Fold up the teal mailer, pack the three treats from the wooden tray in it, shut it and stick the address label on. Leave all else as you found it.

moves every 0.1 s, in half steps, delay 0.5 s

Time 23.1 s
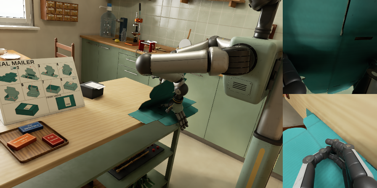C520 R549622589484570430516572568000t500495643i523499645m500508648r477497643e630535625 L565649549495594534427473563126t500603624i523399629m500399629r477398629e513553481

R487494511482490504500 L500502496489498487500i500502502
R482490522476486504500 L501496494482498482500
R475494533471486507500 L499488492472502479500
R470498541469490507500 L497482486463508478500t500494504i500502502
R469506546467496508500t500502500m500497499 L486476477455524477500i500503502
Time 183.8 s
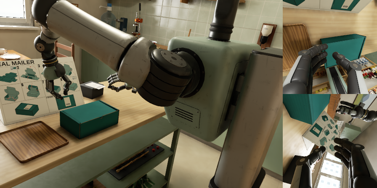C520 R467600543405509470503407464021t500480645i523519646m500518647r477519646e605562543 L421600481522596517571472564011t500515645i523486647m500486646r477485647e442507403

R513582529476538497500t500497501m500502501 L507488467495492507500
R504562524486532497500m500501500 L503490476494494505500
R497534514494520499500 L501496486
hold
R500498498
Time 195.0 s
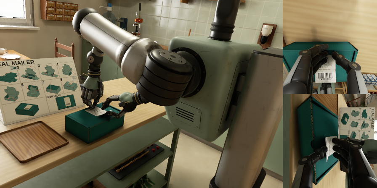C520 R474611480417553519453416528012t500485644i523515646m500515646r477515646e589592526 L452617502500600499565501576009t500514645i523487647m500487647r477487647e460515432

Lr500500499
R498502498
hold
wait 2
R513488513502494504500t500497500i500503500m500503500r500503500 L500502496
R527478527505486508500t500498500i500502500m500502500r500502500 L507492489t500508503
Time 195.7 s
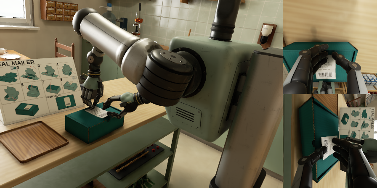C520 R475611480417553519453416528014t500484645i523515646m500515646r477515646e589592527 L452617502500600500565500576009t500514645i523487647m500487647r477487647e460515432

R538474536505480510500t500495500i500505500m500505500r500505500 L546486461498490502500
R544472540505480512500t500498500i500502500m500501500r500502500 L585482431500484502500t500503501
R548472539505482510500t500495500i500504500m500504500r500504500 L583484431500488502500t500496498
R547474541505484508500t500498500i500502500m500501500r500501500 L561494449t500494498
R545480544503486506500t500495500i500505500m500505500r500504500 L537510470t500495498
R545484548503490506500t500498500i500502500m500502500r500502500 L524518481
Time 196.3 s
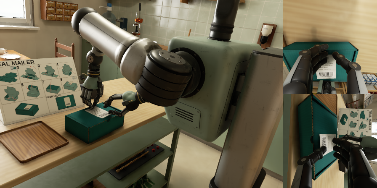C520 R477609483415551516454415524017t500482645i523516646m500517646r477517646e597591528 L452617501500600499565501576013t500518646i523487647m500487647r477487646e459514432

R547484547501490506500t500496500i500504500m500505500r500505500 L513520489
R549484543500490504500t500498500i500501500m500501500r500502500 L503516490
R549484543502490504500t500495500i500504500m500504500r500504500 L487508475
R545484542502492504500t500498500i500502500m500501500r500501500 L474506461
R536486536502494504500t500496500i500505500m500504500r500504500 L463506476t500499500
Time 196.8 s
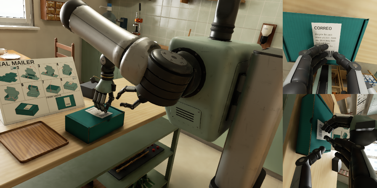C520 R489602494410543504458410513025t500478645i523521647m500521647r477520647e620572536 L470615487499600499558502582012t500516646i523487647m500487647r477487646e453510423

R525490526t500493500i500507500m500507500r500507500 L460506502
R514496515500498500500t500493500i500507500m500507500r500507500 L456506523t500499500
R505498506m500505500r500505500 L453504529
L455504527500500500500
L460500522t500504501i500497501m500498500r500498500
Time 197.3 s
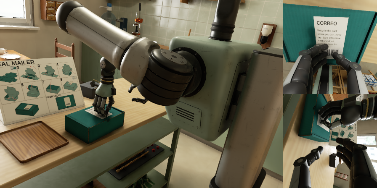C520 R503598507408539496460409509035t500473645i523525647m500525647r477525647e639551535 L470618483499600499558501582011t500516645i523487647m500487647r477487646e450511419

L475480507t500506501i500495501m500497500
L487456487
R502498496 L492442465t500506500i500495500m500496500r500496500
L490446445t500502500i500499500m500498500r500498500
L489454431t500504500i500496500m500496500r500495500
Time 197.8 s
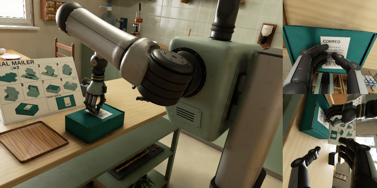C520 R506597511408539495461408507048t500466645i523533647m500532647r477532647e643545533 L459618488499600499558501581008t500513644i523488646m500487646r477487646e451512421

L486462421t500502500i500498500m500498500r500498500
R500500498 L483466417t500505500i500495500m500495500r500495500
L485466417t500501500i500499500m500498500r500498500
L487466417t500504500i500496500m500496500r500496500
L487464417t500502500i500499500m500498500r500498500e490476423
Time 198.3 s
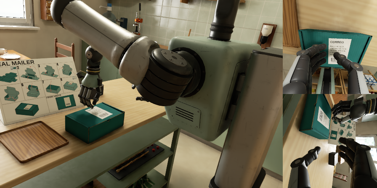C520 R506597511408539495461408507049t500466645i523533647m500532647r477533647e643545533 L454607483499600499558501581019t500519645i523482647m500483646r477483646e448506414

L486464419t500505500i500495500m500495500r500495500e496476422
L486466419t500502500i500499500m500499500r500499500
L489474433t500504500i500496500m500496500r500496500
L493480450t500506500i500494500m500494500r500494500
L495488472t500508500i500492500m500492500r500492500
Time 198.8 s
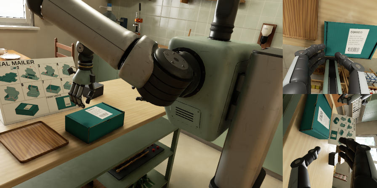C520 R506597511408539495461408507049t500466645i523533647m500533647r477533647e643545533 L450598461499600499558501582027t500523645i523478647m500478647r477479646e442499392

hold
hold
hold
hold
hold
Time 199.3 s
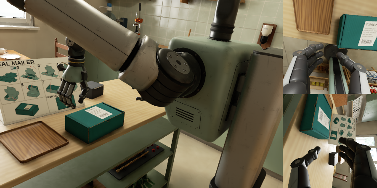C520 R506597511408539495461408507049t500466645i523533647m500533647r477533647e643545533 L447590443499600500558501581037t500528645i523473647m500473647r477473646e441495373

R502498496
hold
R502498498
hold
hold
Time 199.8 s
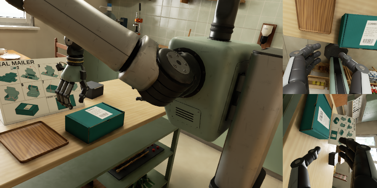C520 R506597511408539495461408507049t500466645i523533647m500533647r477533647e643545533 L446589442499600499558501582049t500534645i523467647m500467647r477467646e441495372

hold
R502498498
hold
hold
hold
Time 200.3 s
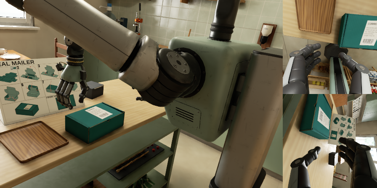C520 R506597511408539495461408507049t500466645i523533647m500533647r477533647e643545533 L446589442499600499558501582049t500534645i523467647m500467647r477467646e441495372

done
